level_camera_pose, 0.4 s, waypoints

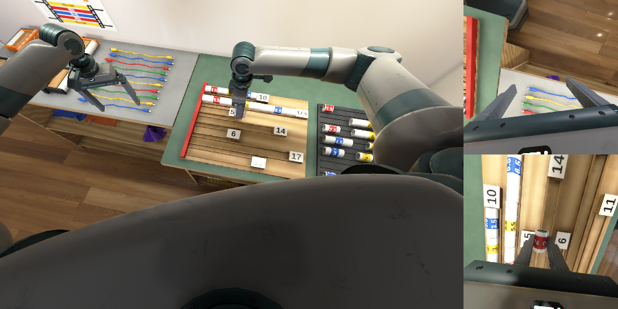R 37 640 454, 1 100 -1, -20 -1 -98, 32. L -445 586 453, 0 100 0, -98 0 -21, 128. Base. Head -12 68. Camera 1533, 0 93 38, 100 0 0
R509660364501600499480499402032 L389646363500600500402500479128 B500500500 E500500

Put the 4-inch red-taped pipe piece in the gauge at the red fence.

R477661378500600500480500402022 E501500
